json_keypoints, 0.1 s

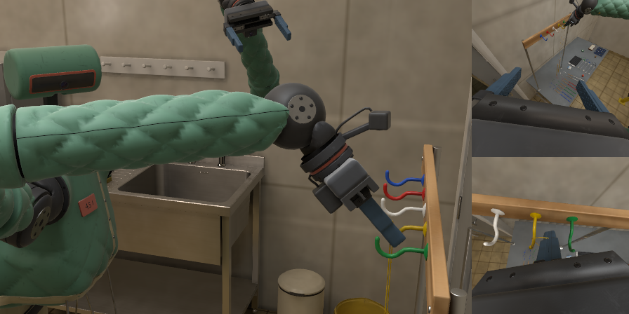R 824 -561 1525, 67 -10 -73, 10 -97 22, 0. L 582 43 1725, 47 -73 -49, -88 -43 -20, 110. Camera 718 -1251 1837, -15 95 -29, 99 15 0
{"right": {"points": [742.7, -549.6, 1612.8, 822.7, -551.7, 1522.8, 824.6, -571.1, 1527.1]}, "left": {"points": [525.9, 130.6, 1784.2, 524.8, 14.8, 1712.0, 639.4, 70.3, 1738.2]}}

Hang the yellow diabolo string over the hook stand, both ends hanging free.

{"right": {"points": [743.1, -545.8, 1588.5, 824.5, -547.8, 1499.8, 824.1, -568.0, 1502.2]}, "left": {"points": [527.3, 132.8, 1783.4, 526.1, 16.9, 1711.5, 640.7, 72.4, 1737.5]}}
